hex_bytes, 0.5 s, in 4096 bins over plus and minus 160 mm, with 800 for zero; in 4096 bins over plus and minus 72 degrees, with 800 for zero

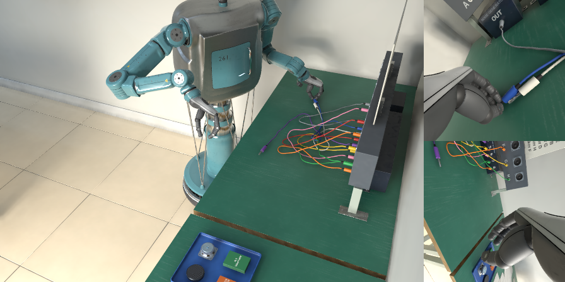R -62 888 1171, -15 85 -51, 96 1 -26, 24, tips 15 27 124, 21 67 125, 4 66 125. L 473 1100 1729, 4 100 7, -99 5 -13, 3, tips 16 -41 121, 21 -56 123, 4 -61 124. Base. Camera 1114, -3 62 79, 100 4 0

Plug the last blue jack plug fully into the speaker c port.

800800800800800800BF5800800800800800800800800800805801803800800800DBA7FE7CE8067FF8367FF8008367FF800800800
